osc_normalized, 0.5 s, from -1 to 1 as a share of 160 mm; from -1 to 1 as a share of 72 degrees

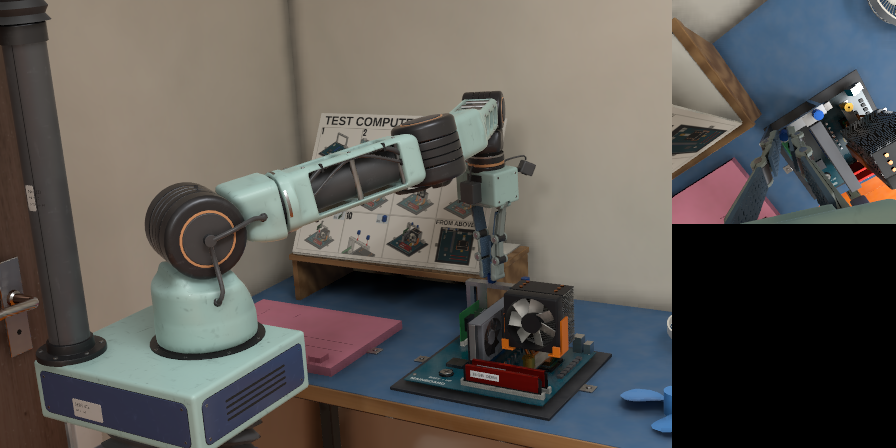R 699 -76 124, 2 0 -100, -31 -95 0, 15. Base. Camera -940 -894 726, 79 55 -27, 55 -83 -8

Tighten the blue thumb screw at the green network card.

[-0.001, 0.002, -0.001, 0.008, 0.004, -0.730, 0.88, 0.000, 0.000, 0.000]
